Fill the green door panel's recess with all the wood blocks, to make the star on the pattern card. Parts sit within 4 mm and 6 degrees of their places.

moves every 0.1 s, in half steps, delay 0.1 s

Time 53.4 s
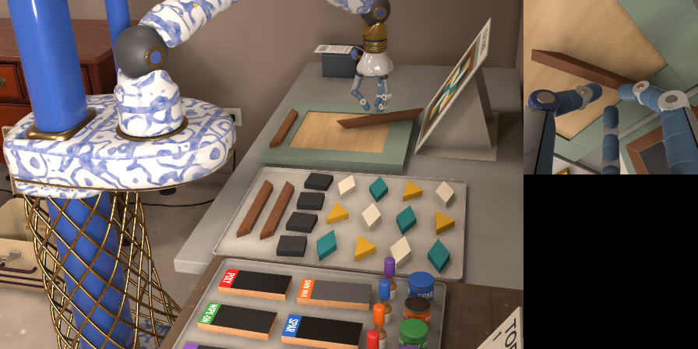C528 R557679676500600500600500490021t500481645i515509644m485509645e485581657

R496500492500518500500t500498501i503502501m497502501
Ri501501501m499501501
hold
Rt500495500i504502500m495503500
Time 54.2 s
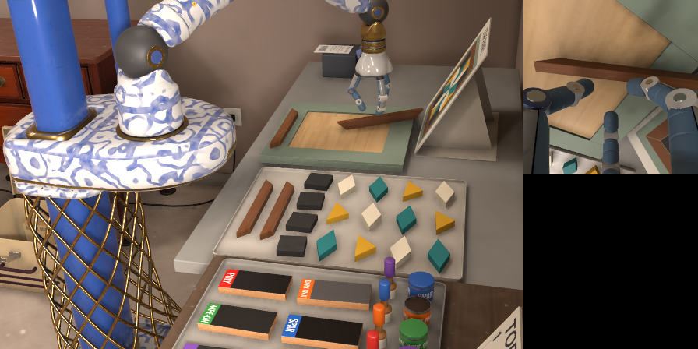C528 R557678674502600496598497478043t500470646i525514647m475515647e484581658

R523498507475442499500
R525500507470436501500
R529500509466432504500
R527502508467434507500
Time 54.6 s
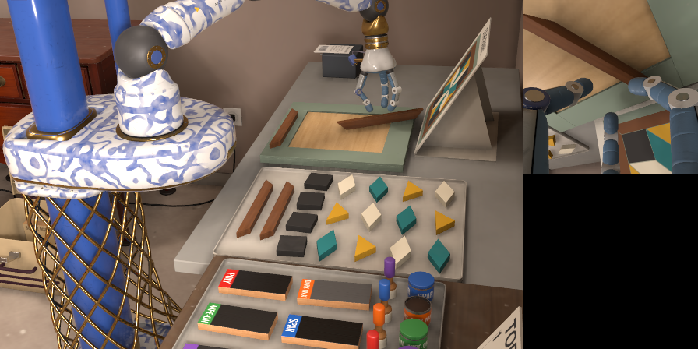C528 R562678676507597478597498522045t500470646i526515647m474516647e485589661

R523502507471444508500
R517500506478458509500
R514500503485472507500
R508500501490484503500
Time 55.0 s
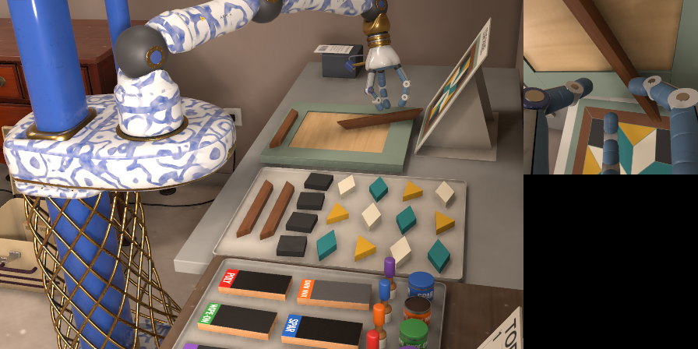C528 R567678677512592464582511556045t500470646i526515647m474516647e489602660

R502500501496492500500
R500500500
hold
hold
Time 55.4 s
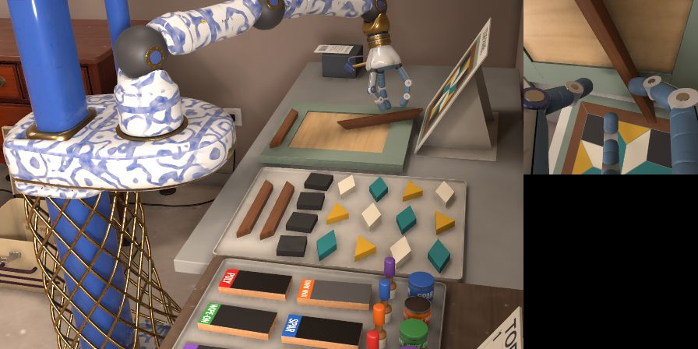C528 R567678677514591462579514560045t500470646i526515647m474516647e490606660

R497500501503508497500
R495500502508518495500
R492498504515532493500
R491498507523544489500
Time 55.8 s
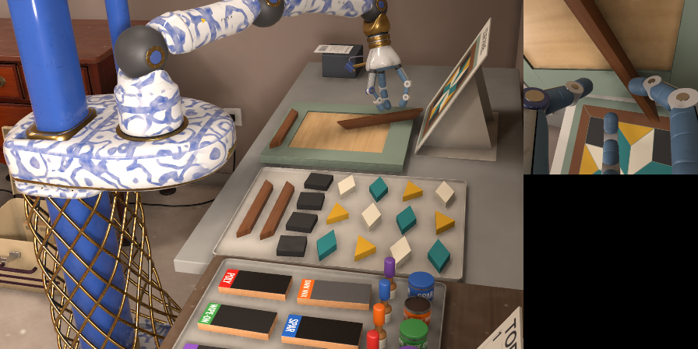C528 R567678677513592464584509553045t500470646i526515647m474516647e490605660

R488498508528558489500
R486498508531568490500
R485498507533572493500e494460500
R484498509531572497500
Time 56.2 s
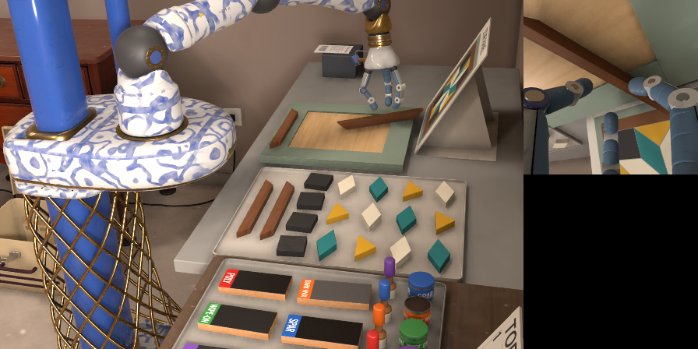C528 R564678679507598480599496512045t500470646i526515647m474516647e489596660

R486498508526564499500
R490502505521554501500
R492504504515536501500
R495504502508522501500
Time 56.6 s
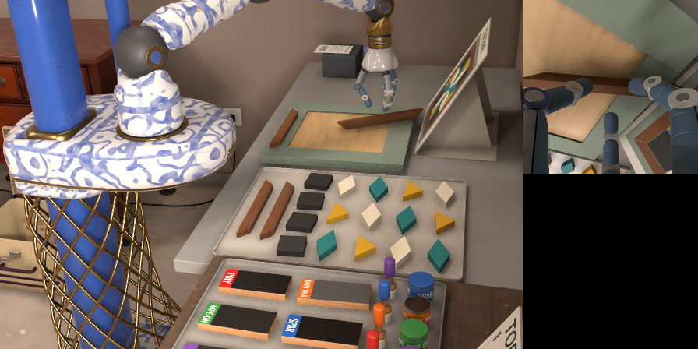C528 R561679681501600495595497468045t500470646i526515647m474516647e488590659

R499502502504510501500
hold
hold
hold
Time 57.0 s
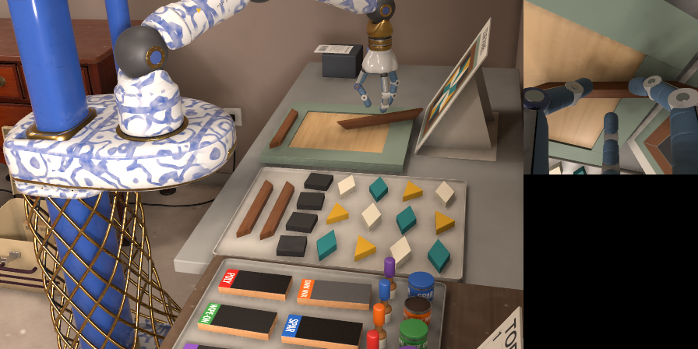C528 R561679682501600498592499461045t500470646i526515647m474516647e488589658

R489498507500490500500
R476498519500478500500
R459496536500462500500
R441498549499446502500
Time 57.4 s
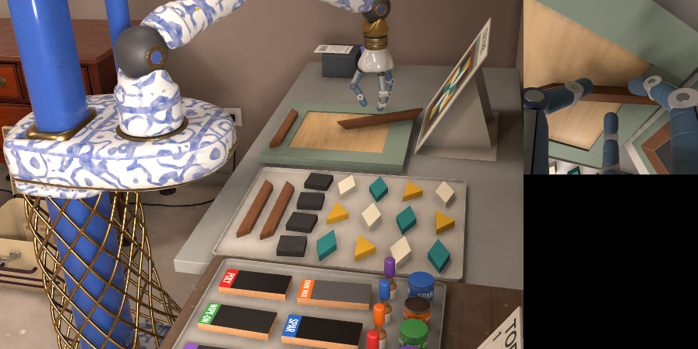C528 R558679684501600498596499471045t500470646i526515647m474516647e486588659

R425500564501430503500
R413500574501418503500
R409498579499414502500
R406498580499412502500
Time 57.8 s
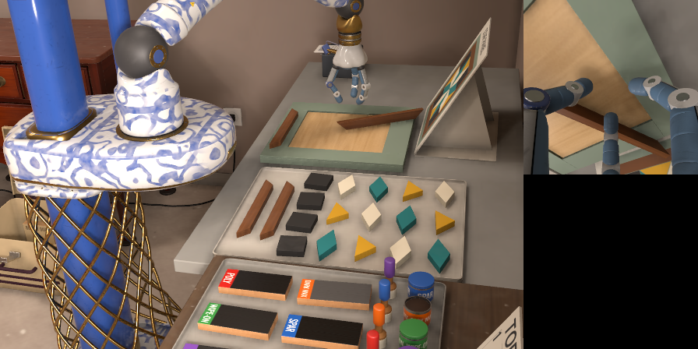C528 R541679698501600499597500525045t500470646i526515647m474516647e478580665

R407500578501414503500e454480526
R406500580501412503500
R405502582501412503500
R406504580499412502500
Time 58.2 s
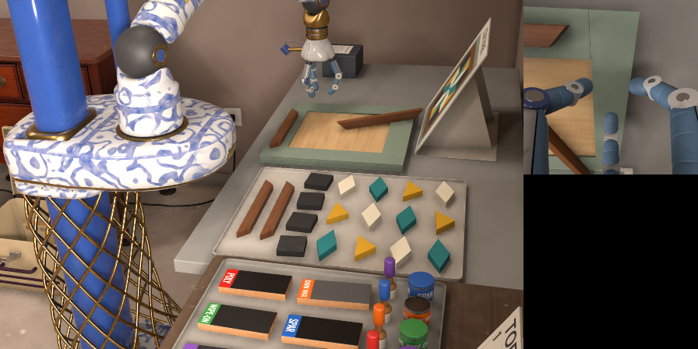C528 R521679715501600499562500578045t500470646i526515647m474516647e467575670

R409518577500412500500
R412530576502416501500
R421530569502426501500
R437522555502440501500
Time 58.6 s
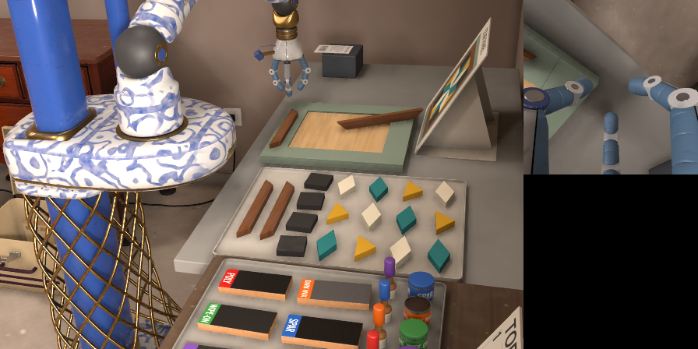C528 R501683731501600500504500600045t500470646i526515647m474516647e461576675

R456516537500458500500
R472508524500474500500
R488504510502488501500
hold
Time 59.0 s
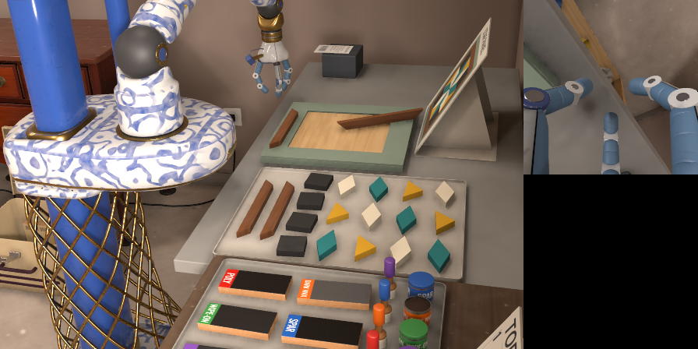C528 R492686738501600500476500597045t500470646i526515647m474516647e458580678

hold
hold
hold
R501490498
R501480498
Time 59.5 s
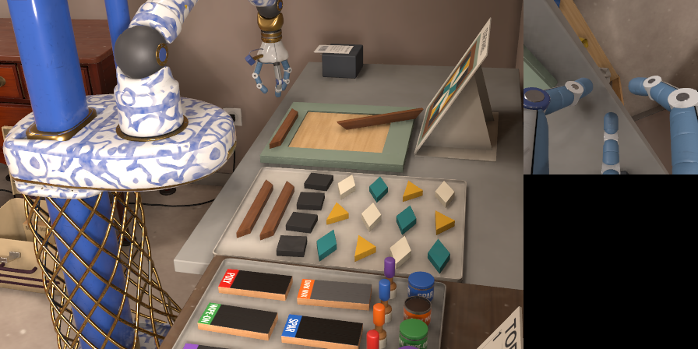C528 R493686738500600501476499597045t500470646i526515647m474516647e458580678

R510472491500496500500
R521470478498490499500
R540472462498484499500
R556480446500478500500e528476472
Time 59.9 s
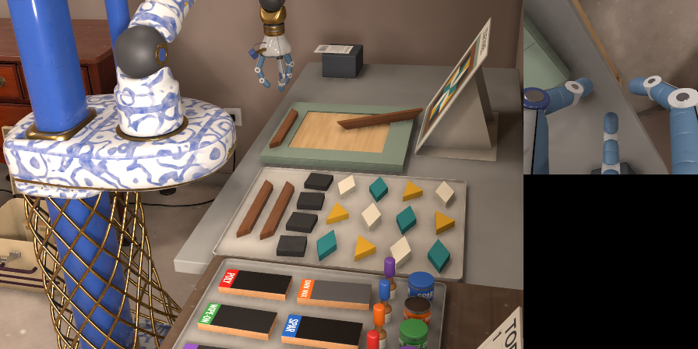C528 R496681735501600501471500596045t500470646i526515647m474516647e459576676

R575490430500470500500e541480464
R588496420498464499500e551486459
R594498415498462499500
R592500415498464499500
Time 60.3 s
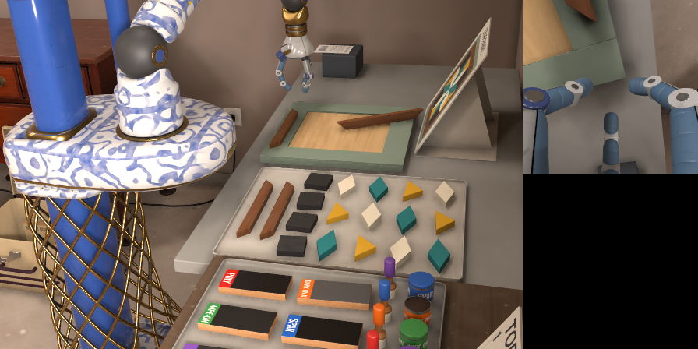C528 R513679720501600501450500587045t500470646i526515647m474516647e467572668

R592500415500464500500
R591500417500462500500
R594500415499462497500
R594500414499462497500
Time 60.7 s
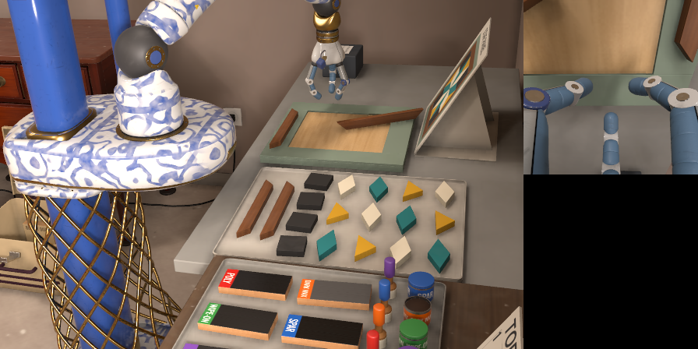C528 R533679703501600501428500570045t500470646i526515647m474516647e480572657

R591500417498464499500
R588500418498464499500
R579502425499468497500e538526461
R563504440501474498500
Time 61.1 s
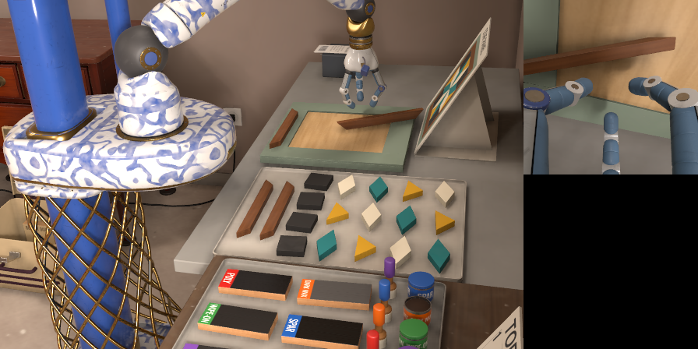C528 R552679685501600500412501548045t500470646i526515647m474516647e491576646

R543506460500482500500
R528506476498488499500
R513502488
R503500497
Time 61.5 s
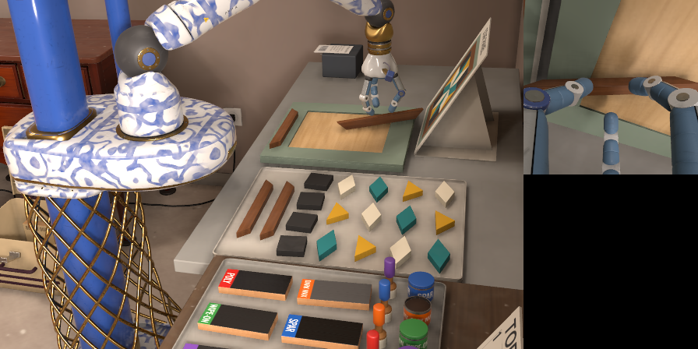C528 R561680678502600500407501537045t500470646i526515647m474516647e496581641

hold
hold
R499512502
R499522502
R499526502
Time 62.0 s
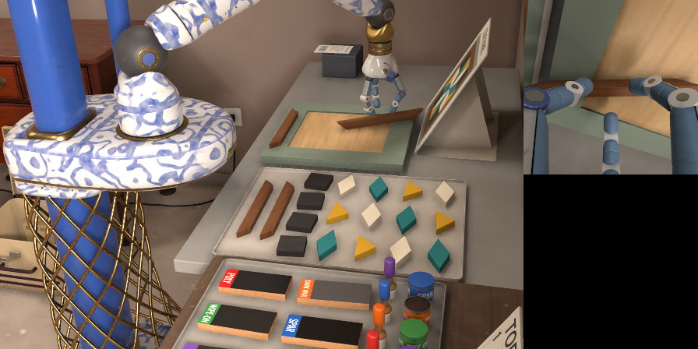C528 R561681678502600500407502537045t500470646i526515647m474516647e496582641

R499522502503498499500
R499514504
R499504508500500500500
R500496513
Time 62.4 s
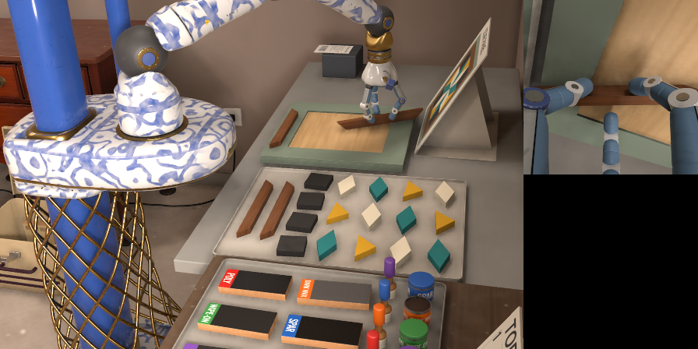C528 R561686678502600501407502537045t500470646i526515647m474516647e497585641

R497494514
R497492514
R498490516
R498492516
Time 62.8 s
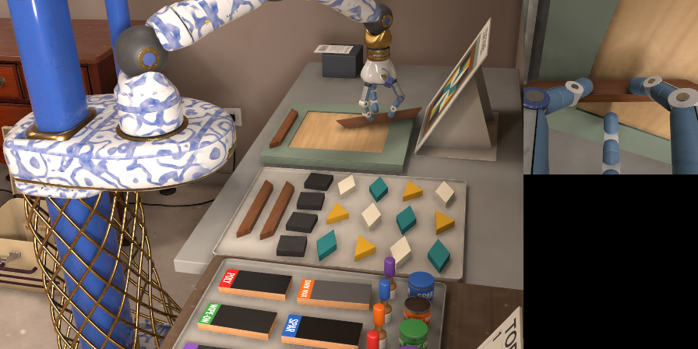C528 R560685681502600500407502537045t500470646i526515647m474516647e497585643

R497496514
R498496512
hold
R500498494
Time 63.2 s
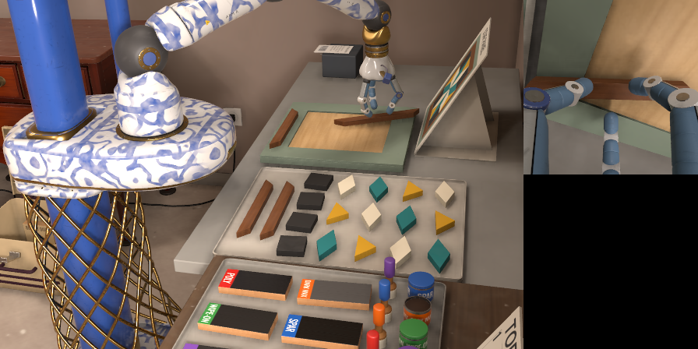C528 R560684684502600500407502537045t500470646i526515647m474516647e496586644

R503496482
R502496484
hold
hold
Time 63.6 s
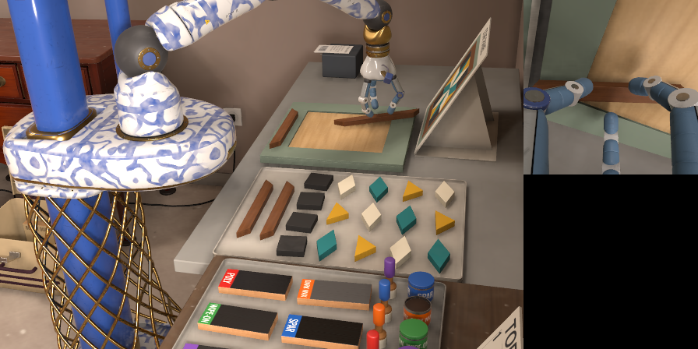C528 R560683682502600501407502537045t500470646i526515647m474516647e496585643

hold
R499508502500504500500
R499518504501508498500
R499522504
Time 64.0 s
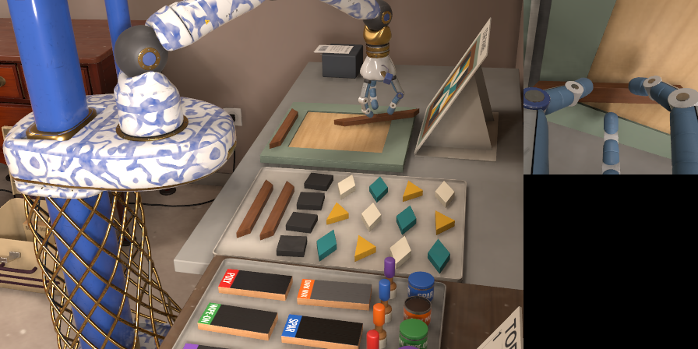C528 R560684682502600501407502538045t500470646i526515647m474516647e496585643

R499520502
R500514500
R500508500t500502500i498499500m502498500
Rt500508500i496498500m504497500
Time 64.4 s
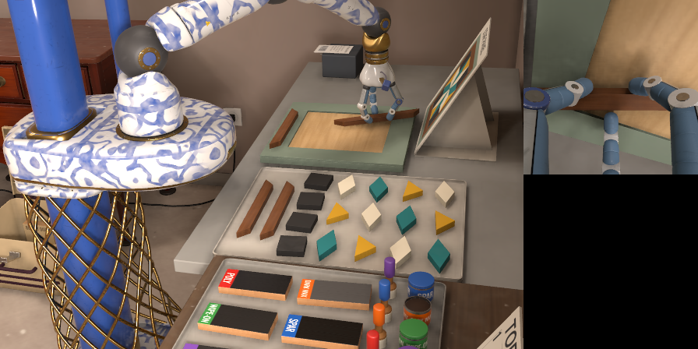C528 R560688683503600501408502540045t500470646i526515647m474516647e497587644

Rt500504500m504497500
Rt500504500i496497500m504497500
Rt500504500i496497500m504498500
Ri496497500m504498500
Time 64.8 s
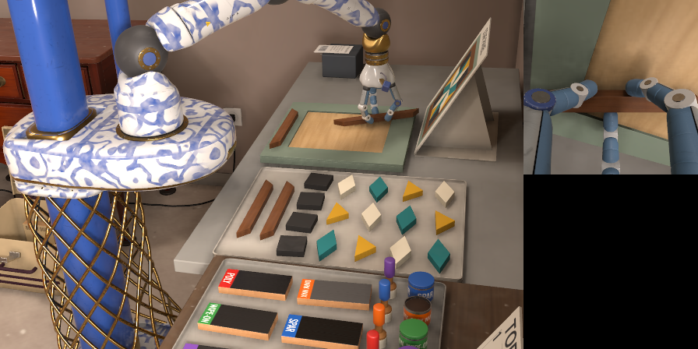C528 R560688683503600501408502540036t500475646i523513647m478513647e497588644

Rt500501499i497499498m504498498
Rt500502499i496499498m506496497
R498498499
R498482499t500505499i495499499m507495498
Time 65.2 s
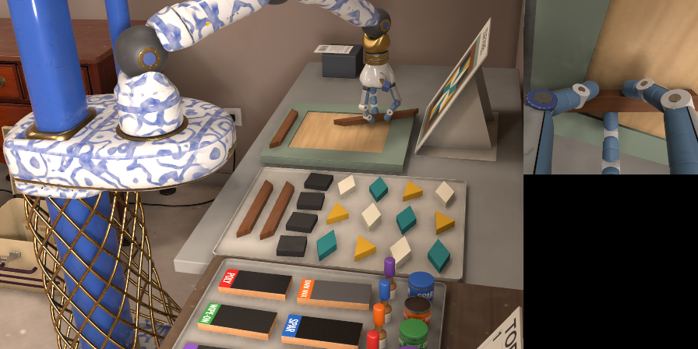C528 R560688683503600501408503540031t500477646i520511646m479512647e497588644

R501466498500502500500
R500460496500510500500t500504499
R496464492500520500500
R494474487501536503500t500502499
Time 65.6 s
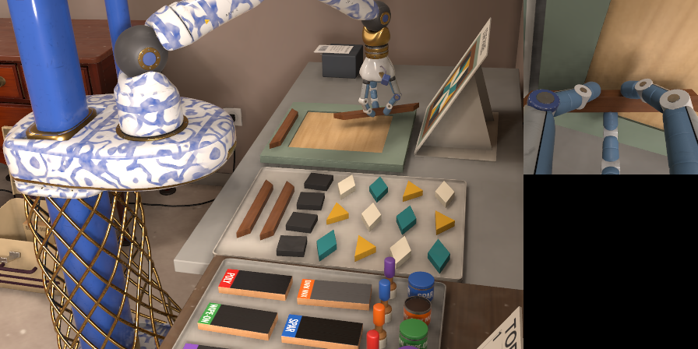C528 R560683682503600501410503543029t500479646i519510646m479512647e496584643

R494482483501552503500
R491492479502568501500
R490496475502580501500e484478509
R489498472501582503500i496501499
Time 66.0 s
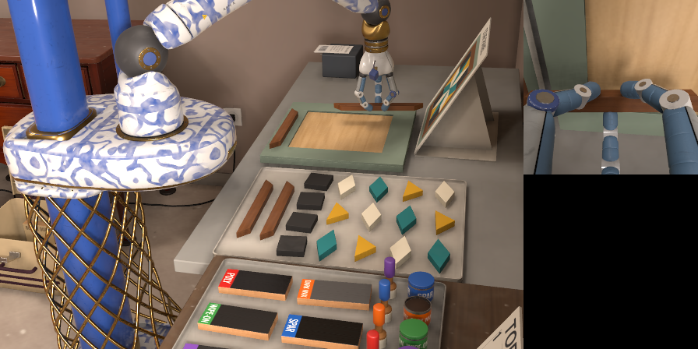C528 R559679679503600501431501572029t500478646i519510646m478512647e494579643

R489500472501582503500
R489500472501584503500
R489500472500586500500
R488506474500586500500
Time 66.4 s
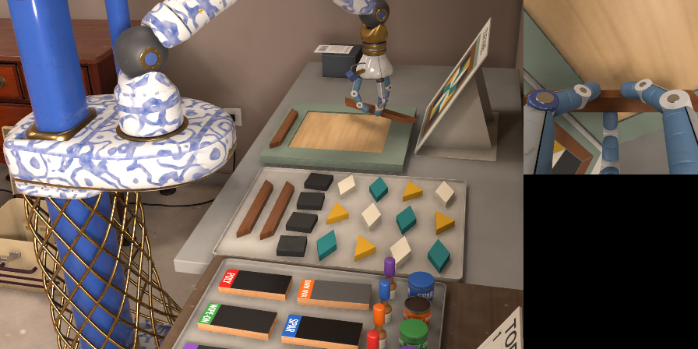C528 R556679673501600501485500599029t500478646i519510646m478512647e491575644

R488512474501582503500
R491516478501570503500
R492518480500558500500
R494514487500540500500i497502499m508495496
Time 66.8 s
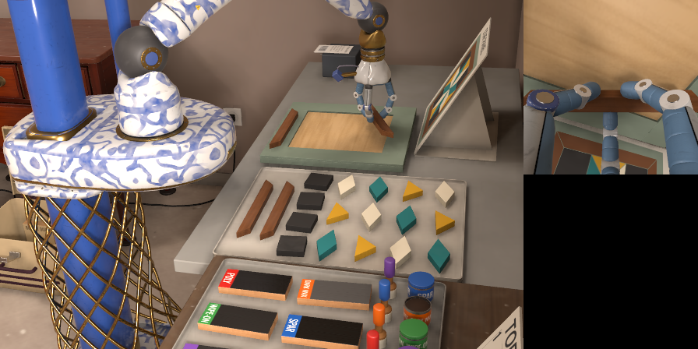C528 R554681668501600501543499590029t500478646i519510646m478512647e490573645

R496508492500524500500
R500504496500512500500
hold
hold
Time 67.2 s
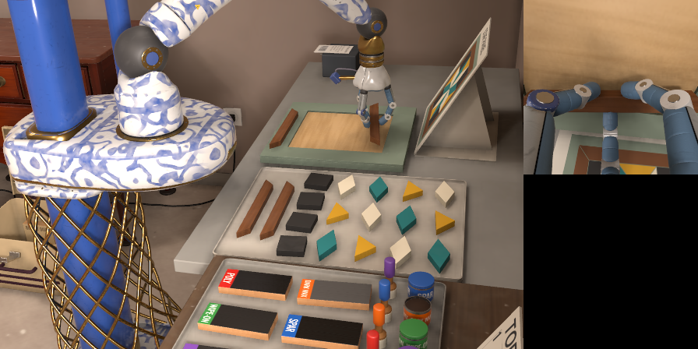C528 R554684666501600500561499579029t500479646i519511646m478512647e489574646

hold
R500508500
R500518500
R500524500e505516508
R500522500e503516510
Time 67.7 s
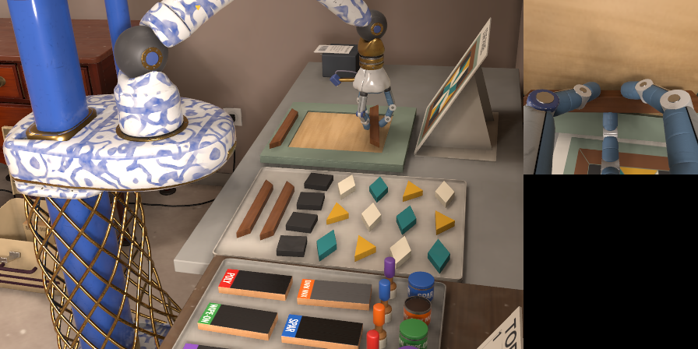C528 R554686666501600500561499579029t500479646i519511646m478512647e490575646

R500516500
R500510500i498501500m506496498
Rt500501500i499500500m502499499
R500500500t500499500i501500500m499500500
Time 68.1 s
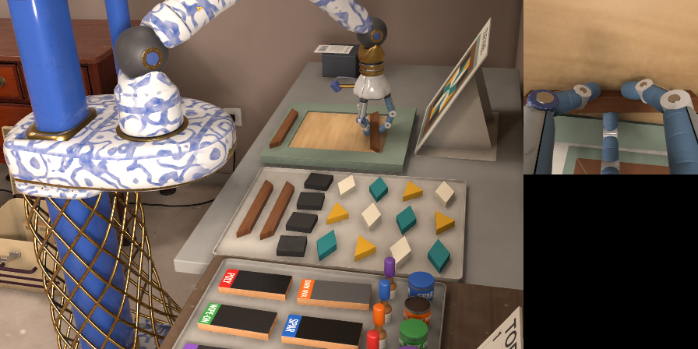C528 R554689666501600500561499579029t500479646i519511646m478512647e490578648

Rt500498500i501501500m499501500
Rt500498500i502502500m499501500
Rt500497500i502502500m498501500
Ri502502500m498501500
Rt500498500
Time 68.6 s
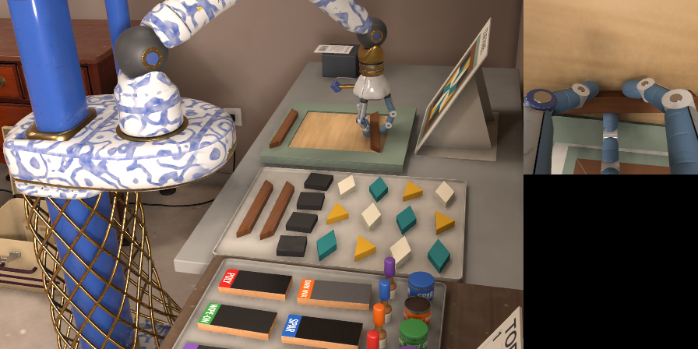C528 R554689666501600500561499579035t500475646i521512646m476513647e490578648

R500500500501500498500t500498500i502501500m500500499
R498498499499500491500
R494498500496500482500i501501501m501500500
R494496500495500479500t500499500
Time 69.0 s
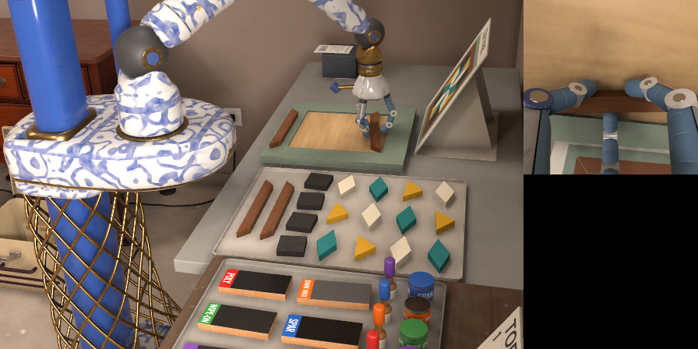C528 R554689666505600500561497579038t500473646i523513646m476513646e490577648

R500494500497502480500
R507496498498506489500
R514498497500510496500
R517500496500512500500
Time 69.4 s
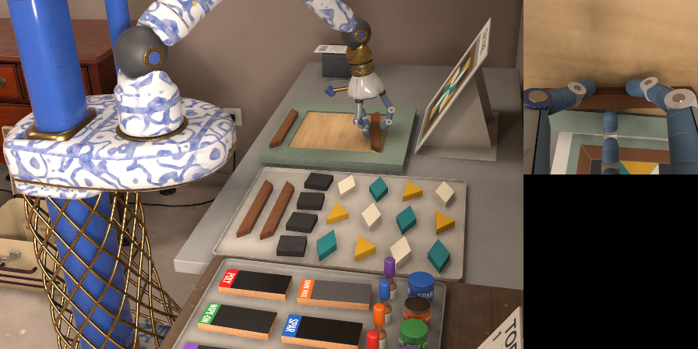C528 R554688665516599497563492577039t500472646i524514647m476514647e485572652

R518500496500512500500
R517500496500512500500
R517500496500512500500
R512500496
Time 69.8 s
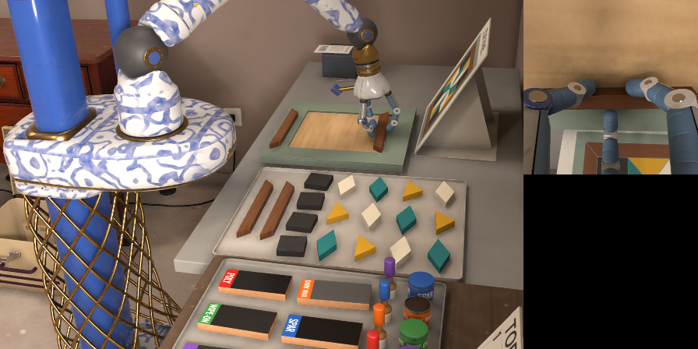C528 R558689665516599496569492572039t500472646i524514647m476514647e486575652

R505500498
hold
hold
R497494501500502500500t500500501
R495488502
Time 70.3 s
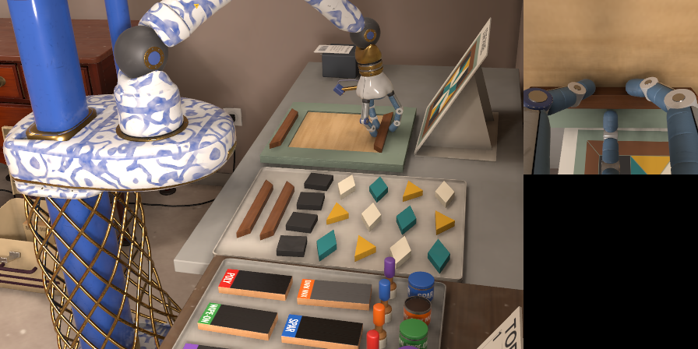C528 R559689664516599496571491570039t500472646i524514647m476514647e487576652

R496480500
R499474497t500499500i501501500m499501500
R501470485500496500500
R503470469499490502500
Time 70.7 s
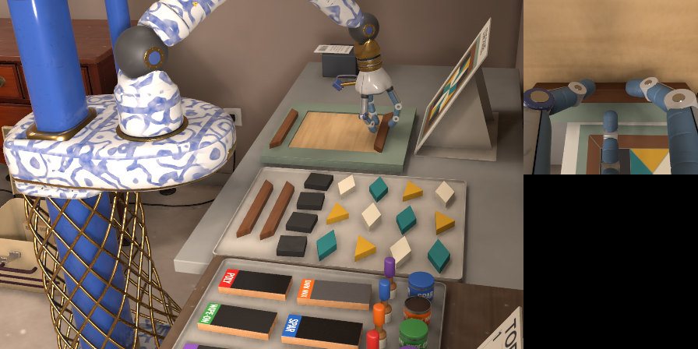C528 R559685664516599496571491570040t500472647i524514647m476514647e485574652

R508472443499482504500
R511480419498476506500
R515490392496470505500
R518496378495464507500
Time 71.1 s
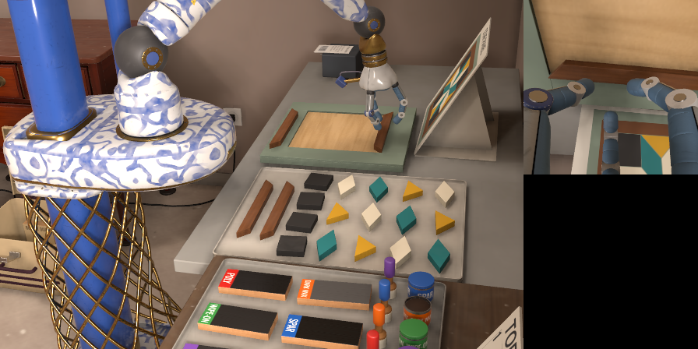C528 R560679653514599497562493578042t500471647i524515647m475515647e487568644

R519500370495462507500e529494421
R519498368497460507500e528500419
R519498368497460507500
R519500370498462506500
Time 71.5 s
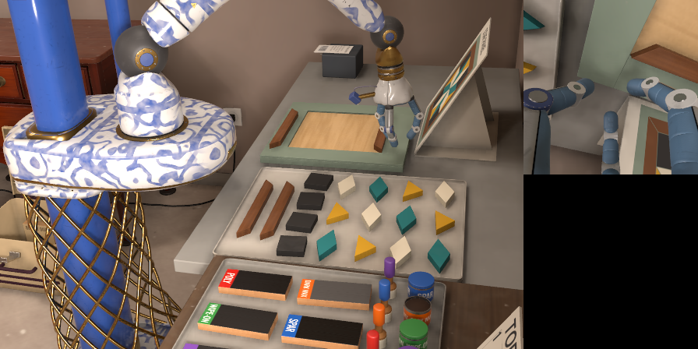C528 R565679626511599497539498592042t500471647i525515647m475515647e494566627

R519500368498462506500
R519500370498460506500
R519502368498460506500
R519508368498460506500
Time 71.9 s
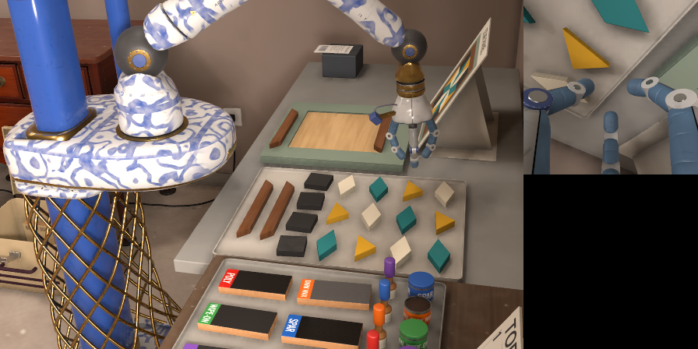C528 R569679599507600499511501599042t500471647i525515647m475515647e498570608

R518520372500460506500
R518530372500462506500
R516530389499468504500
R515524409499472502500
